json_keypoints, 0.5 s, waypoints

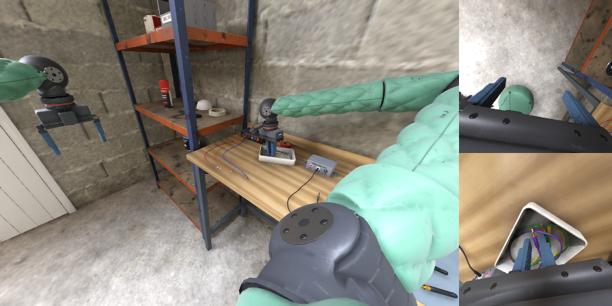R 360 -693 26, -18 -3 -98, 91 -37 -16, 17. L 793 -119 159, 0 0 -100, 0 -100 0, 110. Camera 116 -76 391, 55 -67 -50, -77 -63 0
{"right": {"points": [381.0, -689.2, 143.6, 342.8, -685.7, 28.4, 376.3, -699.4, 22.7]}, "left": {"points": [793.2, -118.8, 279.1, 793.0, -183.6, 159.0, 792.9, -53.6, 159.3]}}

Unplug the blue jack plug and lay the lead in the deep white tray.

{"right": {"points": [381.8, -691.9, 158.5, 343.4, -683.9, 43.7, 375.3, -700.7, 37.6]}, "left": {"points": [793.3, -119.1, 279.0, 793.0, -183.8, 158.9, 793.0, -53.8, 159.2]}}
